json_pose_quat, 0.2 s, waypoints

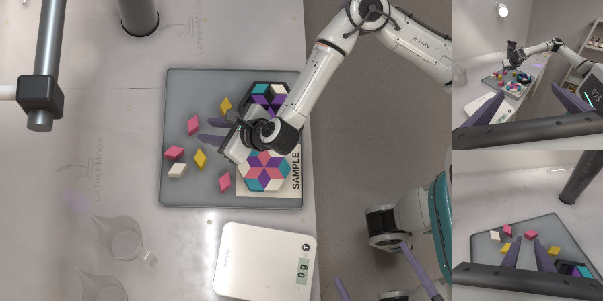R 630 -274 986, 54 -37 -75, -56 -83 0, 34. L 345 96 1184, 23 -90 -36, -88 -35 33, 128. Camera 635 259 2414, -3 -32 -95, -100 8 0
{"right": {"position": [0.630, -0.274, 0.986], "rotation": [0.105, 0.895, -0.275, 0.335], "gripper": 0.034}, "left": {"position": [0.345, 0.096, 1.184], "rotation": [0.422, 0.731, -0.380, 0.378], "gripper": 0.128}}

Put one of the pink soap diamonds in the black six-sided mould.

{"right": {"position": [0.709, -0.247, 0.976], "rotation": [0.063, 0.920, -0.170, 0.348]}, "left": {"position": [0.345, 0.096, 1.185], "rotation": [0.423, 0.730, -0.381, 0.378]}}
